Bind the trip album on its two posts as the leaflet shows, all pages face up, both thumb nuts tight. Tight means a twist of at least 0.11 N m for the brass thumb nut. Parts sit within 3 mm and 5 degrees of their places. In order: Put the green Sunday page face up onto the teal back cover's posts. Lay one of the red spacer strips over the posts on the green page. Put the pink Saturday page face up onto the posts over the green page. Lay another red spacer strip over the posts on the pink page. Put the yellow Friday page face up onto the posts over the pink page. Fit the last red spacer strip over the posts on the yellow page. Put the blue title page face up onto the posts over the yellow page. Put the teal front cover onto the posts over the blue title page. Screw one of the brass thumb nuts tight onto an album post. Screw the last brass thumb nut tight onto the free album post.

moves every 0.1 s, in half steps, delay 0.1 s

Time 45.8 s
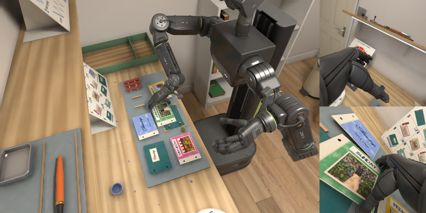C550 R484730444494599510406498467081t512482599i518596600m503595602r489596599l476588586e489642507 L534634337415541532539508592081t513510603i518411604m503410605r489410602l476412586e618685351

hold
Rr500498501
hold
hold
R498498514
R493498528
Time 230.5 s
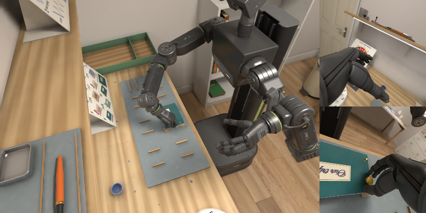C550 R496726410500600500596500471023t513521605i520557605m506558606r492534556l482533550e498668482 L537634335415541532538508592081t513510603i518411604m503410605r489410602l476412586e621685350

Rt500500499i500495500m500494500
Rt500499500i500495500m500494500
Ri500495500m500494500
Ri500495500m500499499
Rt500505499i500499499m500497498
Rt501511497i499498498m499495497r500500498l500500498
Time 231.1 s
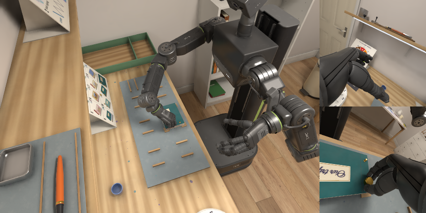C550 R496725410500600500596500471017t512521605i520551606m506550606r492534556l482533550e498668482 L538634335415541532538508592081t513510603i518411604m503410605r489410602l476412586e621685350

Rt501513496i499496498m499494497l501500498
R501498502500508500500t501509498i499496499m499495498r500500497
R501498502500544500500t501509498i499495499m500494498l501501498
R501498502500584503500r500500498e462482577
R501498504498612501500r500500498l500500498
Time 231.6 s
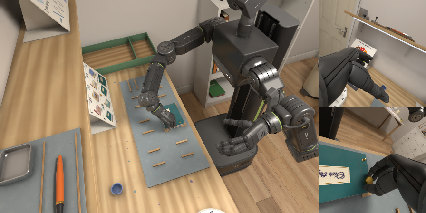C550 R496726410499600501591501458014t512524604i519551605m505550605r492534553l483533547e497668484 L537634335415541532538508592081t513510603i518411604m503410605r489410602l476412586e621685350

R501498504497622500500t501511497i499494498r500500498l500500498e464446590
R501498504496620498500t501512497m500493498r500500498
R502498503497616500500t502513496i499493498m500493497r500500498l500500498e497382520
R502496503497596500500r500500498
R505496504497572500500m499493497r500501498l500501498
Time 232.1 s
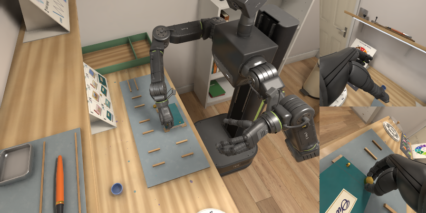C550 R496726410499600502526502403013t512524604i519550605m506550606r492533550l482533545e491655500 L537634336415541532538508592081t513510603i518411604m503410605r489410602l476412586e621685350

R502498503497556500500
R502498506497550500500e557400432
R502498506500548500500e528454467
R506500505502564499500r499501499l500501500e481536521
R502498503499590498500e454600546
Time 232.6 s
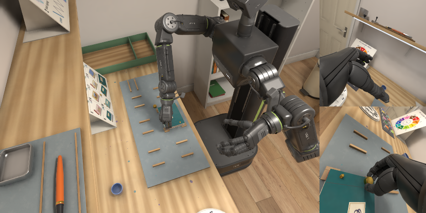C550 R496726410499600501484501401013t512524604i519550605m505550606r492534548l482534543e499632489 L538634335415541532538508592081t513510603i518411604m503410605r489410602l476412586e621685350

R500496503496614501500e465608523
R500496503497626502500
R501496502498628504500e511566447
R503498500500626503500e520572436
R502498503500626500500e541518411
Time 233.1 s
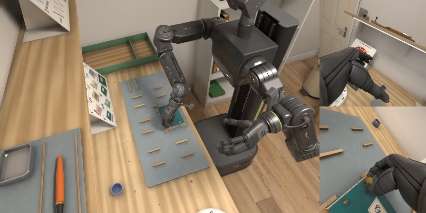C550 R496725410500600500416500446013t512524604i520551605m505550606r491535547l482535543e494649491 L538634335415541532538508592081t513510603i518411604m503410605r489410602l476412586e621685350

R504500505500624500500e568460389
R502496503501596502500e569440401
R502494503501556504500
R502496503501524502500
hold
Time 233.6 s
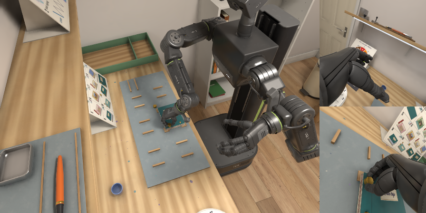C550 R496726410499600500401499512013t511524604i519550605m505550606r491535547l482535543e504646473 L538634335415541532538508592081t513510603i518411604m503410605r489410602l476412586e621685350

hold
hold
Rt502508498i499495498m500495498
Rt500502500i500499500m500499500
Rt500499500i500501500m500501500
Rt500499500i500501500m500501500
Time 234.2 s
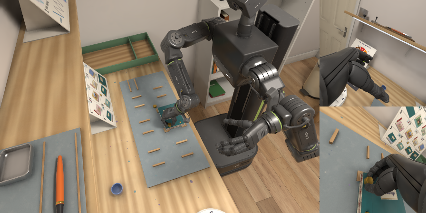C550 R496726410499600500401499514014t512524604i520551605m505550606r491535547l482535543e505646472 L537634335415541532538508592081t513510603i518411604m503410605r489410602l476412586e621685350

Rt500498500i500502500m500502500
Rt500498500i500502500m500502500
Rt500495500i500507500m500508499r500500501l500500501
Rt501497500r500500503l500498504
Rt501499500m500505499r500499503l500499503
Ri500501500r500499505l501498504
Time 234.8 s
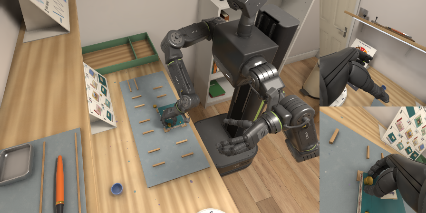C550 R496725410499600500401499514024t512520604i520557606m505556606r491535548l482535544e505646472 L537634335415541532538508592081t513510603i518411604m503410605r489410602l476412586e621685350

R501498502500496500500l501499503
R502498503500482500500r500500504l501499503
R502498503500458500500r500500502e475510533
R502500503500422500500r500500502l500500501e449538569
R500500503499392498500e436552599
